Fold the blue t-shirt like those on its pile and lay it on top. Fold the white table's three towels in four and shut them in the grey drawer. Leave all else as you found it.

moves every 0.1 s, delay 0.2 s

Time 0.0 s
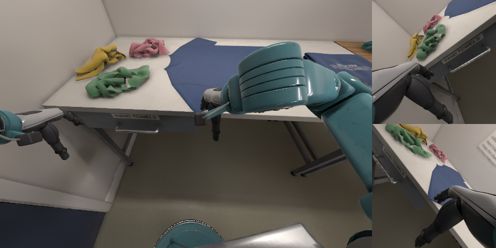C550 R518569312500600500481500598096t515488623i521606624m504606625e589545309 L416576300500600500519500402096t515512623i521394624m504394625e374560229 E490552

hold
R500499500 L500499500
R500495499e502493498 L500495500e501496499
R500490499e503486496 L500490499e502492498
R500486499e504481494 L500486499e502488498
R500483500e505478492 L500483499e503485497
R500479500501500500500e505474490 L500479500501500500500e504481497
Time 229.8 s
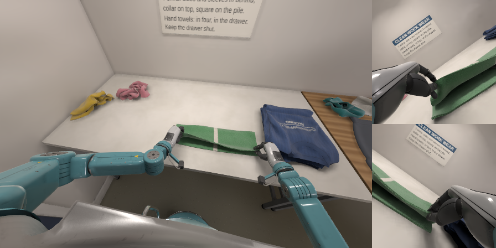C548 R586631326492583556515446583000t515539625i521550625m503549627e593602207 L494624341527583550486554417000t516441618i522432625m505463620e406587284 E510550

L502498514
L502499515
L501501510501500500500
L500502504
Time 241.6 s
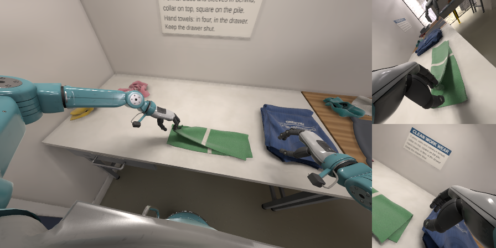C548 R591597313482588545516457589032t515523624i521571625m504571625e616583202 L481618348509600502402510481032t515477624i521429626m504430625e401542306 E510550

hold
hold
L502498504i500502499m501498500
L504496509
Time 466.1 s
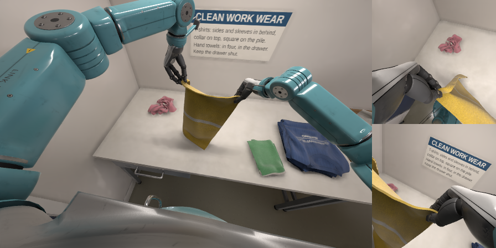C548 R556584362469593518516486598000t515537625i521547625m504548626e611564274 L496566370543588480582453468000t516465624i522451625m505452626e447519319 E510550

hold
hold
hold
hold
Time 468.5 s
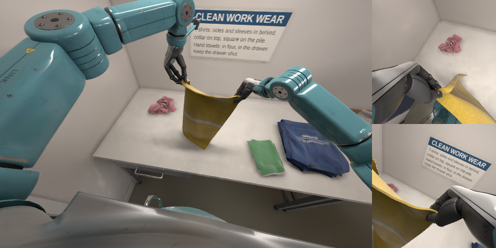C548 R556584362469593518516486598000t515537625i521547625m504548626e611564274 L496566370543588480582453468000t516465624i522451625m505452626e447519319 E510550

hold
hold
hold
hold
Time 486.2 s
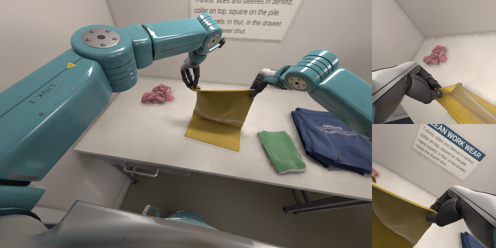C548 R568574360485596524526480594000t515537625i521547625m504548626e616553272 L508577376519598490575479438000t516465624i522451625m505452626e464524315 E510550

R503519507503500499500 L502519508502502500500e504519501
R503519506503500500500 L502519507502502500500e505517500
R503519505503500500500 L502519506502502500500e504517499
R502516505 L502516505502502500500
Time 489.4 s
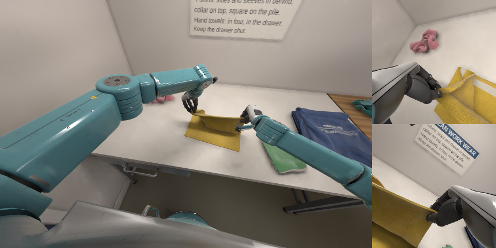C548 R569609354495590543528460587000t515537625i521547625m504548626e616572260 L509611371525596488575473440000t516465624i522451625m505452626e460546316 E510550

R499519487505500499500 L498518489498497497500
R499519488505500499500 L498518488498497497500
R499519488504500499500 L499518488497497497500
R498519488504500498500e498509489 L498517488497497497500
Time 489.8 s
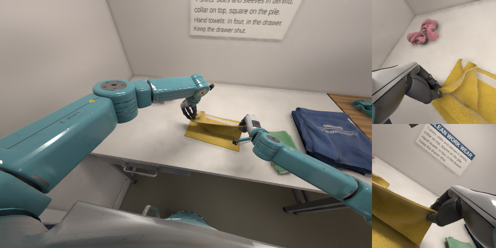C548 R569617349497587549527454584000t515537625i521547625m504548626e616577254 L508618366530594486577468445000t516465624i522451625m505452626e456550316 E510550

R499519487505500498500e498508489 L498518488498498497500
R499519487505500499500 L498517488498498498500
R499519487504500499500 L499518487498498498500
R498518487504500499500 L499516488499497498500
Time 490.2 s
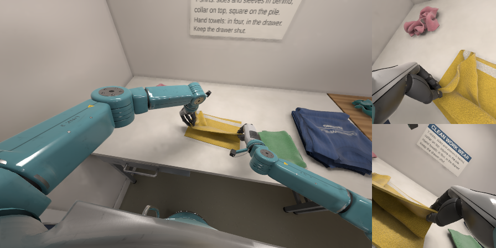C548 R568625344499584554526448581000t515537625i521547625m504548626e615582249 L508626361534593484577462449000t516465624i522451625m505452626e452554315 E510550

R498515489503500499500 L498514490
R499511492502500499500 L499510493499499499500
L500505496
R500502499501500500500
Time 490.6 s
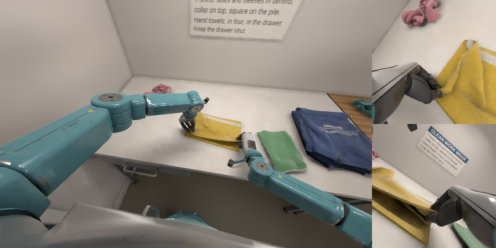C548 R568631340500581558525444579000t515537625i521547625m504548626e613586244 L507632356537592484578460452000t516465624i522451625m505452626e450558314 E510550

hold
L500500500
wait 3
R501500500
hold
hold
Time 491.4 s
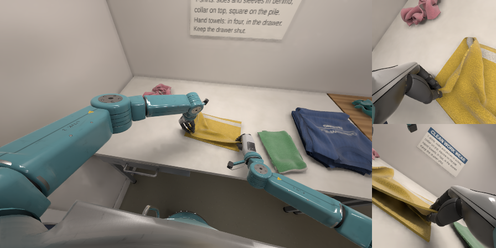C548 R568633339500580559525442578000t515537625i521547625m504548626e613587243 L507633355537591483578459452000t516465624i522451625m505452626e449559314 E510550

hold
R501495501499500500500 L500495501
R501488501498500500500 L500488501501500501500
R501480502497500501500 L501481503501501501500
R501476503497500501500 L501477504501501502500
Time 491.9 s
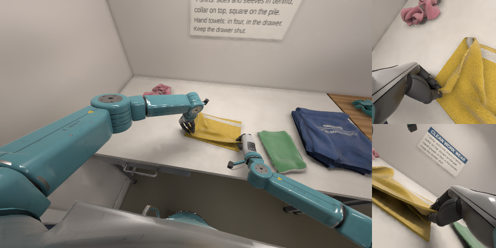C548 R568632339500581559525443578000t515537625i521547625m504548626e613586243 L507632355537591483578459452000t516465624i522451625m505452626e449559314 E510550

R502474505497500501500e509486508 L501475506501501502500e502483505
R502475505496500501500e509485510 L502475506501501502500
R502475506496500501500 L502475507501501502500
R502475507496500501500 L502476508501501502500
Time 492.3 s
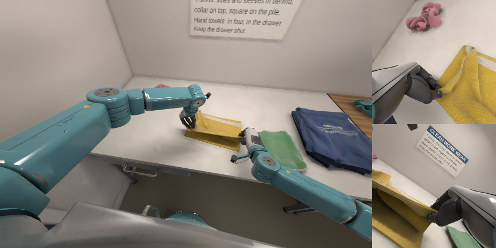C548 R568624340500583556525446580000t515537625i521547625m504548626e616582245 L508625357535592484578462451000t516465624i522451625m505452626e449554316 E510550

R503475507496500502500 L502476509502502502500
R503475508496500502500 L503477509502503503500
R504474510496500501500 L503475510503504503500
R505473511496500501500 L504474511504505503500
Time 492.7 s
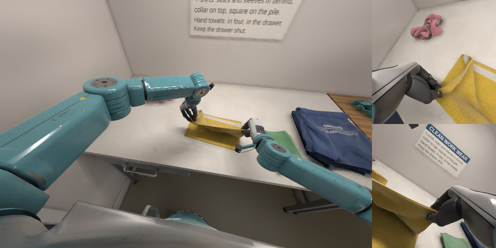C548 R569613342498586551526451583000t515537625i521547625m504548626e619576249 L508614360532593485578465449000t516465624i522451625m505452626e451548317 E510550

R505473513496500501500 L504473513505506504500
R505474514496500502500e502483515 L505474514505506504500
R506476516496500502500 L506476515505506504500
R507479517496500501500 L506480516505505504500
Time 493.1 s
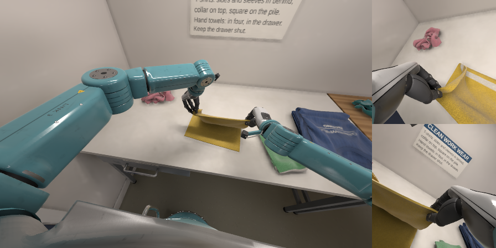C548 R571601347496589545527458586000t515537625i521547625m504548626e620571254 L510602365526596488576472441000t516465624i522451625m505452626e455542317 E510550

R507485518496500501500 L506486516505506504500
R507491519496500501500 L506491518505507503500
R508495522496500501500 L507496520507509503500
R510498524496500501500 L508499523510511503500
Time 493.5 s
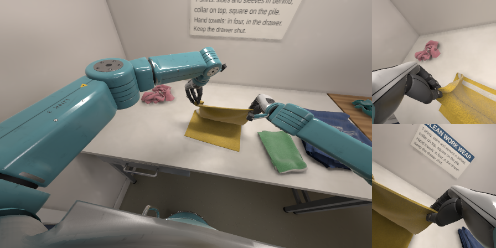C548 R573593354494592539528464589000t515537625i521547625m504548626e620565260 L512593372520598493572480433000t516465624i522451625m505452626e461537316 E510550

R511500526497500502500 L508501525511512504500
R511500527497501501500 L508501526511512503500
R510500525497501501500 L508501524512513503500
R509501522497500501500e492492514 L506503521512512503500
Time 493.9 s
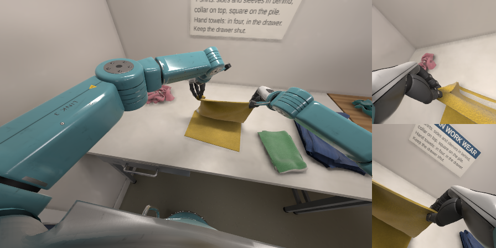C548 R576591363492594534528469591000t515537625i521547625m504548626e617563266 L516592381515599502561492421000t516465624i522451625m505453625e467537314 E510550

R508508517499500500500 L504510515509510502500e500515500
R507517512502501499500 L503517512507507501500
R505526508503501499500 L501525509506505500500
R504528505503500499500 L500528506505504500500
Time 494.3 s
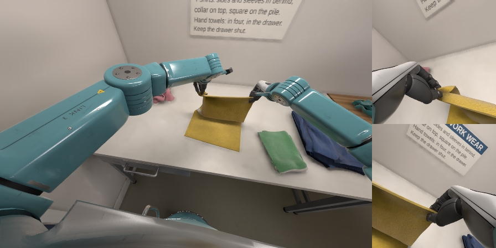C548 R579592373491595530529473592000t515537625i521547625m504548626e613561272 L519594390513598514547506412000t516465624i522450625m505453625e469541313 E510550

R502523500504500498500 L498523502501499500500
R500514495505500498500 L496514497496494499500
R498508487505500498500 L494508490492490498500
R496506481505500498500 L492505485490489498500
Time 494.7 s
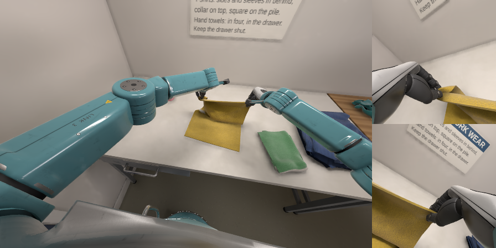C548 R579602375493594535528469591000t515537625i521547625m504548626e611566271 L520603392513597518544511411000t517465624i522450625m505453625e471547312 E510550

R495506478505501498500 L491505481490488498500
R494506478505501499500 L491506480489487498500
R494509478505500499500 L491509481489487497500
R494512479504500498500e506508483 L491511481490488495500
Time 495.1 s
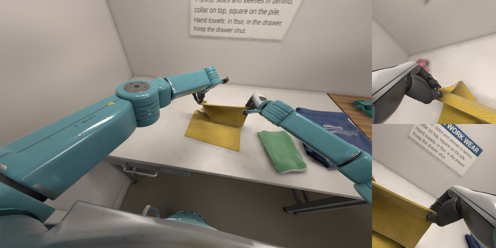C548 R577604369495591541528461588000t515537625i521547625m504548626e613570265 L518605386515599508557498418000t516465624i522450625m505453625e472547311 E510550

R494515478504500498500 L490514480491488495500
R493517478504500499500 L490516480491487495500
R493518478504500499500 L491518480490487495500
R494518479504500499500 L491518480491487495500
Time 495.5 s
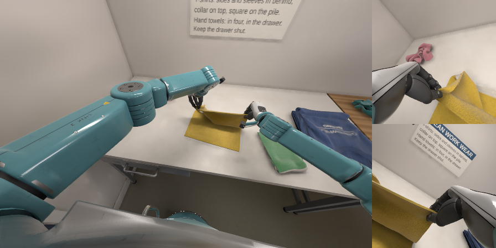C548 R575609360497588547527455585000t515537625i521547625m504548626e615574258 L514610378521598497570483430000t516465624i522451625m505453625e468549313 E510550

R493518480504500499500 L491519480492488495500
R493517481503500499500 L491519481493489495500
R493518482503500499500 L492519481495490496500
R494519482502500499500e499508488 L493519481495490496500
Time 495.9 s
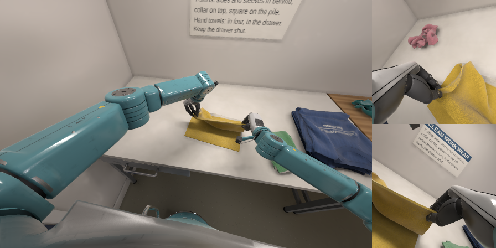C548 R572616351498585552527450582000t515537625i521547625m504548626e615580251 L511617369529595490579470447000t516465624i522451625m505453626e462554313 E510550

R494519482502499499500 L493519482496491496500
R494519482502499499500 L493519483496491497500
R494518483503500499500 L493519483496491497500
R494518483503500499500 L494518483496491497500
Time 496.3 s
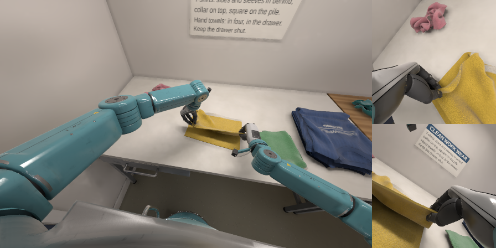C548 R570623344499583555525447581000t515537625i521547625m504548626e614584245 L509624361537592488584462461000t516465624i522451625m505452626e455560313 E510550

R495515486503500499500 L494515487496493498500
R497511490 L496511490497495499500
R499506495
hold
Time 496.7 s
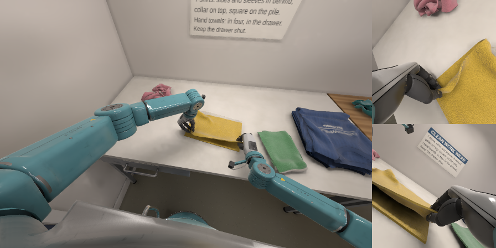C548 R567631337500581559524443578000t515537625i521547625m504548626e613588240 L507632355542590488586457473000t516465624i522451625m505452626e450566312 E510550

L500500500
hold
hold
hold
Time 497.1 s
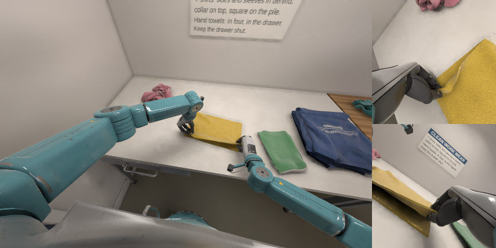C548 R567632336501581559524443578000t515537625i521547625m504548626e612589239 L506633353542590488586456476000t516465624i522451625m505452626e449567311 E510550

R500500500t504534483i497480490m501489493 Lt504467484i496522488m500511493
Rt502516493i499497497m500502497 Lt501484494i498505497m499497498
Rt500494499i500515502m500515500 Lt500505499i500486501m499484500
Rt500486500i500521501m500517500 Lt499512500i500481501m499480500
Rt501483500i500522500m501520500 Lt499515500i500479500m500481499
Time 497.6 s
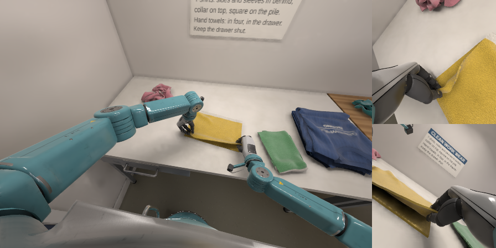C548 R567632336501581559524443578000t515538624i521549625m503550625e612589239 L506633353542590488586456476001t516464624i521449626m505449626e450567311 E510550

Ri500514499m501512500 Li499487499m500489500
Rt500495500i500505499m501506500 Lt500504500i499495499m500496500
Rt500500501 Li500500499
Rt500501500i500499500 Li500501500m500501500
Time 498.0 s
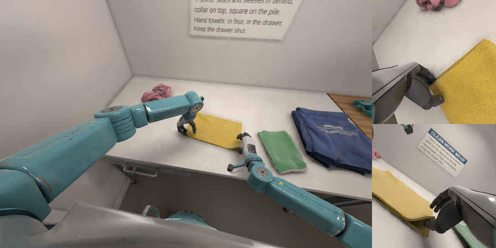C548 R567632336501581559524443578034t515522624i521571625m504570625e612589239 L506633353542590488587456476034t515478624i521429625m504429625e450567311 E510550

Rt500501500
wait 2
R500499495 L495500501
R499499489 L489499501e489497502
R499497483 L484497502e484496503
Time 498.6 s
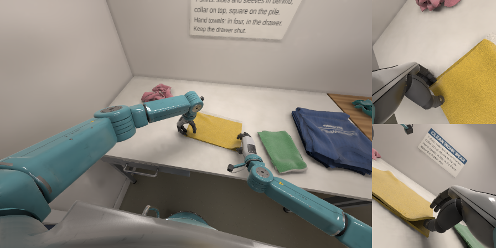C548 R567632336501581559524443578033t515523624i521571625m504571625e612589239 L506633353542590488587456476033t515477624i521429625m504429625e449567311 E510550

R499494481 L481495502
R500491483 L481493501
R500487486e508492494 L483489501
R500483489e509491497 L486484500
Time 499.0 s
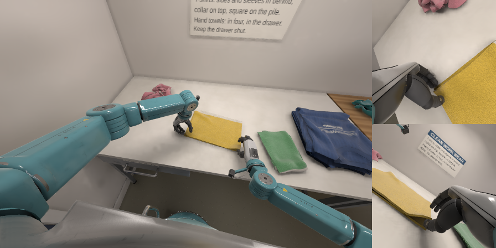C548 R567631329501581559524443578033t515523624i521571625m504571625e614588235 L500632354542590488587456476033t515477624i521430625m504430625e443566312 E510550

R500480491e508491498 L488481499
R500481494 L491482499
R500485497 L495486500
R501492499 L498493500
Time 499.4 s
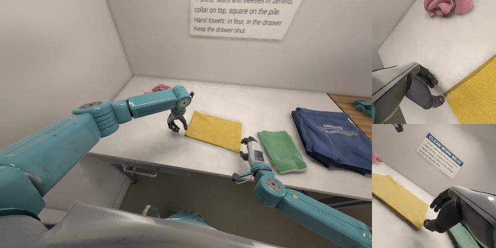C548 R567624324501581559524443578033t515523624i521571625m504571625e618584233 L494626354542590488586456476033t515477624i521430625m504430625e436563313 E510550

hold
hold
hold
R500499502500499500500t500494500i500506500m500506500 L500498499500503501500t500506500i500494500m500493500
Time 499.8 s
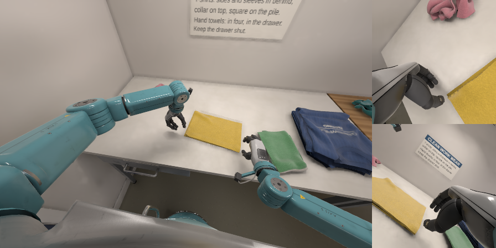C548 R567620323501581559524443578033t515523624i521571625m504571625e619583232 L492622354542590488586456475033t515477624i521430625m504430625e434562313 E510550

R500498503499497500500t500488500i500512500m500512500 L500496498501508501500t500512500i500488500m500488500
R501496504497495499500t500483500i500517500m500517500 L500495498503513502500t500517500i500483500m500483500
R501495504496493499500t500486500i500514500m500514500 L500494497504516503500t500514500i500486500m500487500
R500495505496492499500t500491500 L501493496504518504500m500492500
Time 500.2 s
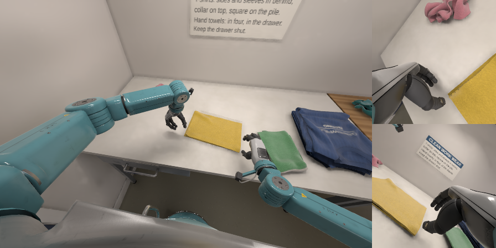C548 R567619324499581558522444580047t515516624i521578625m504578625e620582233 L492621353540591486585457468048t515484624i521422625m504421625e433561313 E510550

R500495505496492499500 L501493496503518503500
R499495505496492499500 L501494496503518503500
R499495506496493499500 L501494496503518503500e495491502
R499495506496493499500 L502494496504518503500
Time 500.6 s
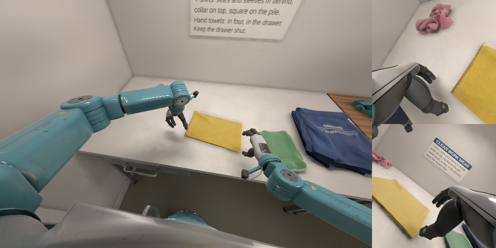C548 R567617326495585553512448585070t515505624i521589625m504589625e623577234 L492618352531593482576464445070t515495624i521411625m504411625e431560314 E510550

R499496505496492499500 L502495496504518503500
R500497505496492499500 L502495496503519504500
R499497506496493499500 L501495496503519504500
R499497506496493499500 L501496495504518503500
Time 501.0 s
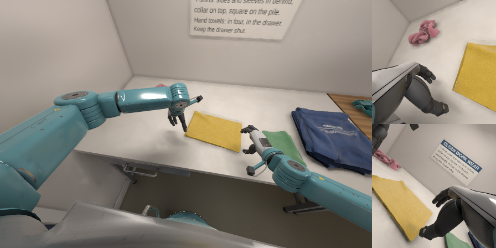C548 R566616328490588547501453588070t515504624i521589625m504589625e625572237 L492616350521596480559471425070t515496624i521411625m504411625e429557314 E510550

R499497506496492499500 L502497495504518503500
R499498506496492499500 L503498495503518503500
R498498506496493499500 L502498496503518503500
R498499506496492499500 L502499495503518502500e492494500
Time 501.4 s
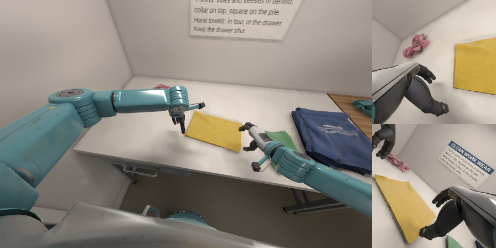C548 R566615330487591540491458590070t515504624i521589625m504589625e627568240 L493615348510598481538478410070t515496624i521411625m504411625e427555314 E510550

R498499506497492499500 L502500495503518501500e491494500
R498500506497492498500 L503499495503518500500e490496499
R497499506497492497500 L503500495502518499500e489497498
R496499507497491498500 L504500494502519498500
